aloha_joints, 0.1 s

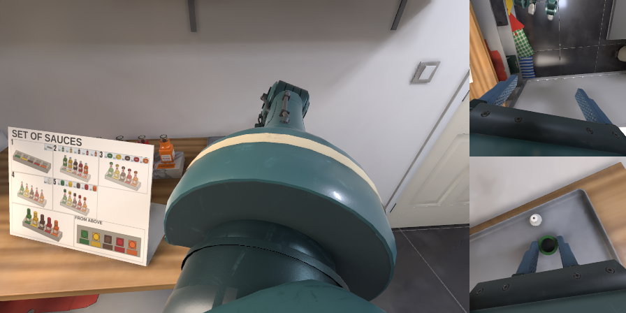R joints 50 90 -123 35 -23 26 5, 114 -900 883, 8 -50 -86, -99 -14 -1, 35. L joints 135 35 -113 86 126 -97 46, 459 189 1254, 0 0 -100, 0 100 0, 110. Torso joints 455. Base. Head -76 36. Camera 51 -85 1398, 20 -78 -59, -97 -25 0
[2.359, 0.610, -1.980, 1.509, 2.191, -1.697, 0.805, 1.00, 0.867, 1.576, -2.147, 0.617, -0.401, 0.457, 0.094, 0.32, 0.455, 0.000, 0.000, 0.000, -1.322, 0.633]

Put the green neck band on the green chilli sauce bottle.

[2.359, 0.610, -1.980, 1.509, 2.191, -1.697, 0.805, 1.00, 0.866, 1.576, -2.148, 0.617, -0.401, 0.457, 0.094, 0.23, 0.455, 0.000, 0.000, 0.000, -1.322, 0.633]
